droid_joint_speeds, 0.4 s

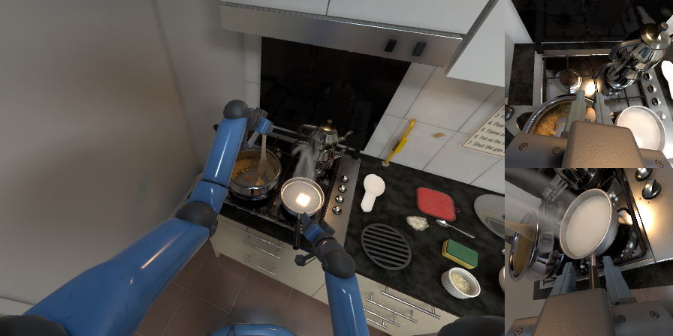R joints -1 -25 125 6 -45 37, 463 -197 200, 82 8 -57, -32 -76 -56, 42. L joints -17 45 70 17 -73 -22, 762 -57 365, 55 -46 -70, -64 -77 0, 14. Torso joints 839. Base. Head 0 50. Camera 108 0 911, 64 0 -77, 0 -100 0

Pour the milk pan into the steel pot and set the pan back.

[0.00, 0.00, 0.00, 0.01, 0.00, -0.01, 0.55, 0.27, 0.11, -0.22, 0.19, 0.01, -0.28, 1.00, 0.000, 0.000, 0.000, 0.000, 0.00, 0.00]
